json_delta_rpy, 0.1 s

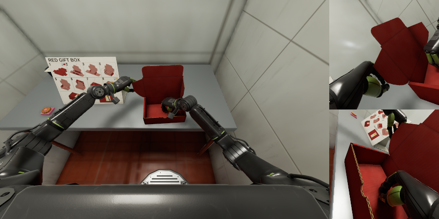R 516 -9 819, 11 12 -99, 69 71 16, 2, tips 16 39 124, 24 56 126, 6 55 126, -10 40 66, -21 39 59. L 604 183 932, 42 -35 -84, -64 54 -54, 2, tips 15 -39 124, 24 -56 126, 6 -56 125, -10 -40 66, -22 -39 59. Base. Head 0 54. Camera 93 0 1406, 59 0 -80, 0 -100 0

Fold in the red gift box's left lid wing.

{"right": {"position": {"x": -0.1, "y": 0.3, "z": 0.1}, "grip": 0.07}, "left": {"position": {"x": -12.5, "y": -4.6, "z": 4.9}, "rotation": {"roll": -0.1, "pitch": 0.1, "yaw": 1.0}}}
